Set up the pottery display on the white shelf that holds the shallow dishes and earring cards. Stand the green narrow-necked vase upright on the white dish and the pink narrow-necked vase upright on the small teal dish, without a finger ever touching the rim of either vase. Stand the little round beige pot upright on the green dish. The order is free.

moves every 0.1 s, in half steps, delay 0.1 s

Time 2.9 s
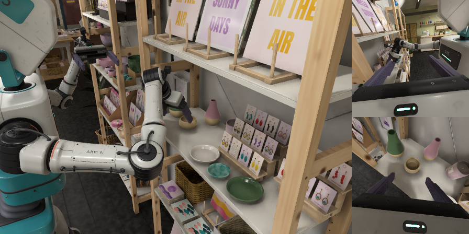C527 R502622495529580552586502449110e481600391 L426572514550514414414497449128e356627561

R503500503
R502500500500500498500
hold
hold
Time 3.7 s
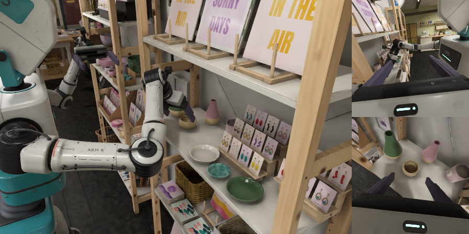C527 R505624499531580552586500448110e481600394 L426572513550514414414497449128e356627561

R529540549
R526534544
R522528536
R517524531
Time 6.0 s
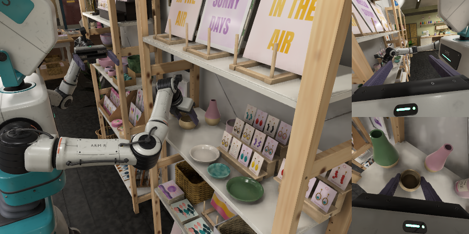C527 R513636513531579552586500448070e478604407 L426572513550514414414497449128e356627561

R500464500
R500464500
R500472500
R500482500
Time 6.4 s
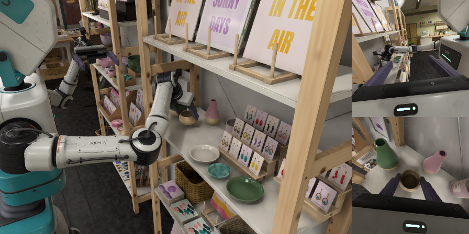C527 R513629513531579552586500448070e479600408 L426572513550514414414497449128e356627561

hold
hold
hold
R502496486500502500500
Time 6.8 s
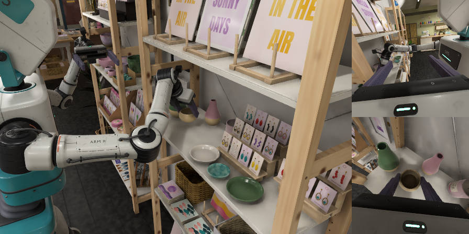C527 R513627513531579552586500448070e479599408 L426572513550514414414497449128e356627561

R506494467500504500500
R510494445500506500500
R512496427500510500500
R514494411500514500500
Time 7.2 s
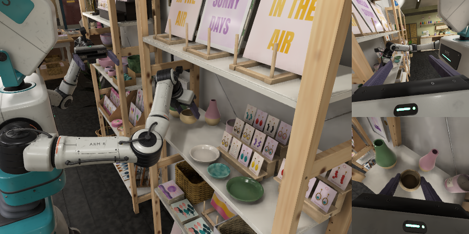C527 R515626506533579551584500446070e480599402 L426572514550514414414497449128e356627561

R515496399500518502500
R517498391500520502500
R522498390500522500500
R526498391498524500500
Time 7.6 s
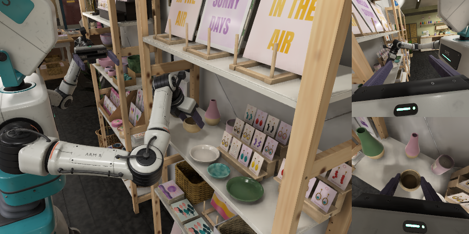C527 R518625485539579547576500436070e481601384 L426572514550514414414497449128e356627561

R528500391498526501500
R531500392500526502500
R534500391500526500500
R537498394500528500500
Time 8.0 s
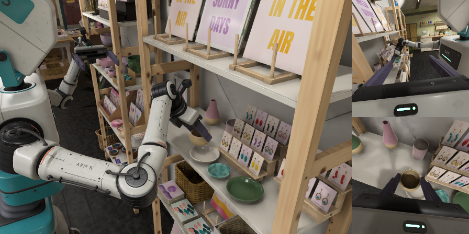C527 R524625461547579539563501422070e478601367 L426572514550514414414497449128e356627561

R541500397498526501500
R544502398498524501500
R548500399500524500500
R550502401500522500500
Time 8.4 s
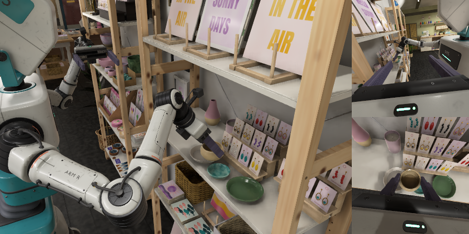C527 R533625438554580528547500411070e473600353 L426572514550514414414497449128e356627561

R553502406500520500500
R550502416500516500500
R545504429499512498500
R537506443499508498500
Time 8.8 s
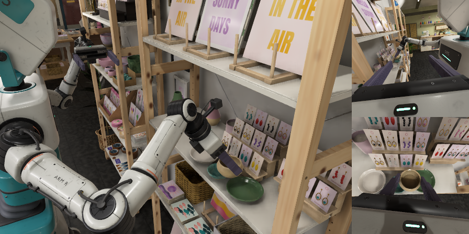C527 R544626417557580521533501406070e467599344 L426572513550514414414497449128e356627561

R529506458500506500500
R519508472
R513508483
hold
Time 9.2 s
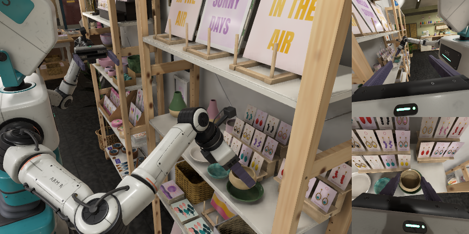C527 R551628407558580518529501404070e465598341 L426572513550514414414497449128e356627561

R500500498
hold
hold
R501510502
R501522502
